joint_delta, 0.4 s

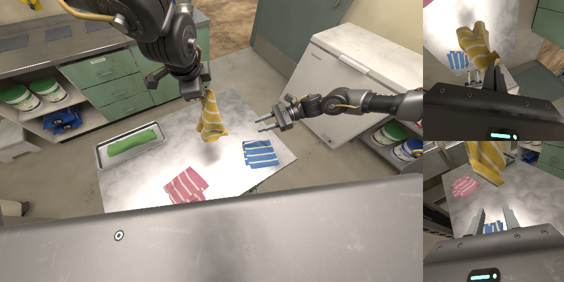R joints 79 62 -115 98 -16 40 46, 470 -255 1007, 0 88 -47, 100 0 1, 39. L joints 121 6 -96 120 -69 -3 114, 466 -13 1226, 41 -24 -88, 91 0 42, 2. Torso joints 855. Base. Head -7 60. Camera 115 1 1535, 49 -7 -87, -12 -99 1

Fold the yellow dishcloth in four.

R499502500500500501498500 L502496502499499501504499 B500500500
